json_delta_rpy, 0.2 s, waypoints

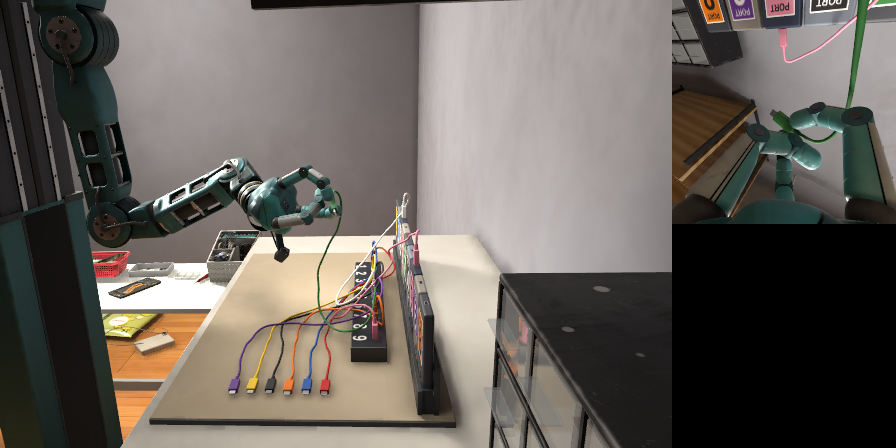R 558 -63 233, 97 -23 8, 15 82 55, 24, tips 0 29 107, 14 8 136, -14 8 136. Base. Camera 759 -858 436, -23 93 -27, 97 24 -3

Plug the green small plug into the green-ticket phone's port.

{"arm": {"position": {"x": 22.5, "y": 28.5, "z": 2.6}, "rotation": {"roll": 12.5, "pitch": 2.8, "yaw": 4.8}, "grip": 0.06, "thumb": {"thumb_x": 0.0, "thumb_y": -0.1, "thumb_z": 0.1}, "index": {"index_x": -21.5, "index_y": -12.5, "index_z": -19.6}, "middle": {"middle_x": 22.0, "middle_y": -13.0, "middle_z": -21.0}}, "base": {"forward": -0.1, "left": 0.0, "turn_left": 0.0}}
